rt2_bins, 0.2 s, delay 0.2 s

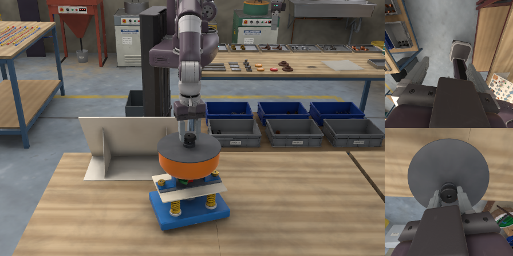R 182 -667 300, 0 0 -100, 87 49 0, 40. L 400 300 481, 0 0 -100, 0 -100 0, 94. Base. Camera 443 -1801 914, -19 87 -45, 97 22 2

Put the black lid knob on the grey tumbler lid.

0 128 128 128 128 128 128 172 128 128 128 128 128 128 0 128 128 128
